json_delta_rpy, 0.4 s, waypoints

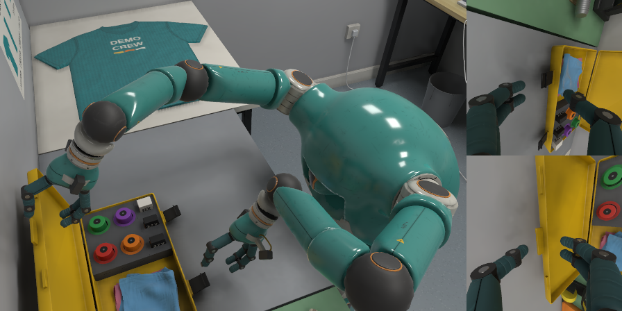R 768 -94 1055, 61 -8 -78, -78 9 -62, 50, tips 0 -34 145, 12 33 147, -12 33 147. L 479 53 863, 61 -8 -79, 78 -8 62, 60, tips 0 39 145, 12 -38 147, -12 -38 147. Base. Camera 696 509 1689, -35 -63 -70, -88 48 0

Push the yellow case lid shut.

{"right": {"position": {"x": 9.6, "y": 0.8, "z": -12.0}, "thumb": {"thumb_x": 0.0, "thumb_y": -0.2, "thumb_z": 0.0}, "index": {"index_x": 0.0, "index_y": -0.3, "index_z": 0.0}, "middle": {"middle_x": 0.0, "middle_y": -0.1, "middle_z": 0.1}}, "left": {"position": {"x": 0.2, "y": 0.1, "z": 0.3}, "grip": 0.48, "thumb": {"thumb_x": 0.0, "thumb_y": 0.2, "thumb_z": 0.0}, "index": {"index_x": 0.0, "index_y": -0.3, "index_z": 0.0}, "middle": {"middle_x": 0.0, "middle_y": 0.3, "middle_z": -0.1}}}
